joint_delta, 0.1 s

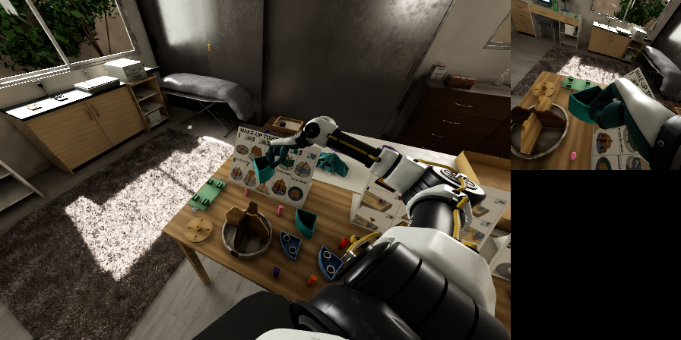R joints 2 75 105 98 -53 0, 455 -399 278, 0 38 -92, 96 26 10, 0, tips 14 39 124, 23 51 126, 5 52 125, -10 43 56, -22 42 51. Torso joints 433. Base. Head -34 43. Camera 59 -54 741, 60 -41 -68, -56 -83 0

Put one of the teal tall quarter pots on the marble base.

R461510425672449241500t505533483i495480490m499483490r500500500l501500500 B500500500
